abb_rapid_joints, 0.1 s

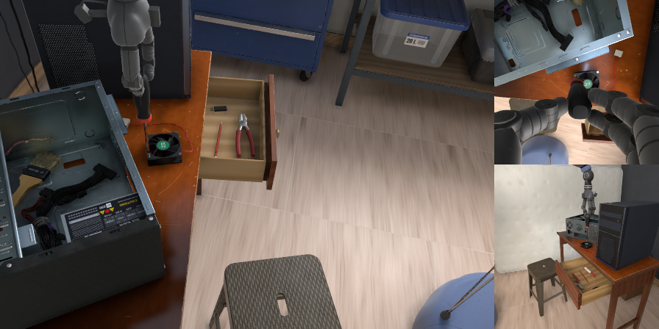R joints 119 57 -135 62 -81 22 -148, 786 -797 931, -3 -2 -100, -52 -85 3, 23, tips 0 -21 174, 15 24 177, -15 24 177. Torso joints 600. Camera 1034 -144 1470, -42 -51 -75, -82 56 8
MoveAbsJ [119.3,56.5,-135.4,61.6,-81.1,21.6,-148.2], vmax, fine, tool0;
g_MoveTo 22.6;
Set_thumb [0.0,-21.0,174.4];
Set_index [15.2,23.8,176.9];
Set_middle [-15.2,24.5,177.0];
Set_torso [600.5];

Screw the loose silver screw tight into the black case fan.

MoveAbsJ [119.3,56.7,-135.4,61.8,-81.0,21.5,-148.1], vmax, fine, tool0;
g_MoveTo 7.7;
Set_thumb [0.0,7.2,160.4];
Set_index [15.2,-2.0,166.1];
Set_middle [-15.2,-1.2,167.0];
